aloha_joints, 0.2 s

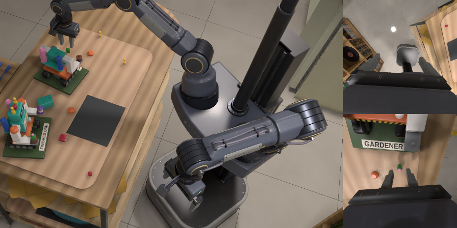R joints 53 45 -8 57 -6 62 -92, 363 -688 916, 0 0 -100, 60 -80 0, 35. L joints -13 20 0 79 -20 86 16, 475 198 1190, 0 0 -100, 0 -100 0, 110. Torso joints 579. Base. Camera 860 433 2237, -42 -36 -83, -79 60 13
[-0.233, 0.353, 0.005, 1.382, -0.342, 1.497, 0.279, 1.00, 0.919, 0.786, -0.136, 0.989, -0.101, 1.077, -1.613, 0.32, 0.579, 0.000, 0.000, 0.000]

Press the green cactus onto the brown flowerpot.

[-0.233, 0.353, 0.005, 1.382, -0.342, 1.497, 0.279, 1.00, 0.922, 0.798, -0.135, 0.995, -0.100, 1.060, -1.613, 0.32, 0.579, 0.000, 0.000, 0.000]
